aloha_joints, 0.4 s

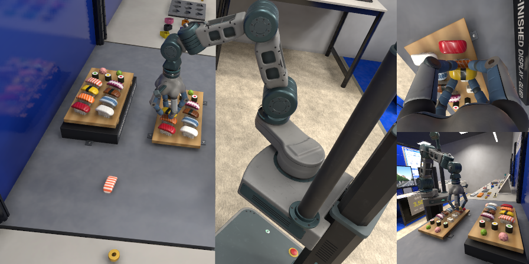R joints 17 -49 20 107 0 54 57, 538 142 891, -1 -1 -100, 90 -44 0, 43, tips 0 -29 157, 30 0 157, 0 32 157, -32 0 157. Torso joints 550. Base. Camera -125 830 1660, 44 -60 -67, -72 -68 13
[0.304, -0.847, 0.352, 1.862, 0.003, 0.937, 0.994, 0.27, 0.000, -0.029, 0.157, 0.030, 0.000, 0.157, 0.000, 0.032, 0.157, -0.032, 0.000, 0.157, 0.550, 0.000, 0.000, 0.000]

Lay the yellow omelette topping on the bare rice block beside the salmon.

[0.354, -0.792, 0.430, 1.804, 0.008, 0.911, 0.825, 0.17, 0.000, -0.021, 0.154, 0.019, 0.000, 0.153, 0.000, 0.021, 0.153, -0.019, 0.000, 0.153, 0.550, 0.000, 0.000, 0.000]
